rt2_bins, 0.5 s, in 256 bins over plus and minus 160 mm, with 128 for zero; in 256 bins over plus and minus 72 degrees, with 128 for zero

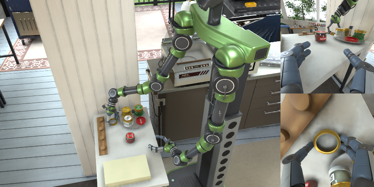R 544 -422 879, 0 0 -100, -76 -65 0, 67, tips 0 -44 146, 12 41 147, -12 40 147. L 331 -93 898, 68 -74 -1, -74 -68 -2, 88, tips 0 53 145, 12 -52 147, -12 -52 147. Base. Camera 764 1060 2336, -23 -74 -63, -94 33 -5

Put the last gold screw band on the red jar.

0 128 129 139 128 128 128 158 128 153 121 128 107 123 128 109 123 128 128 128 128 128 128 76 128 128 128 128 128 128 128 128 128 128 128 128
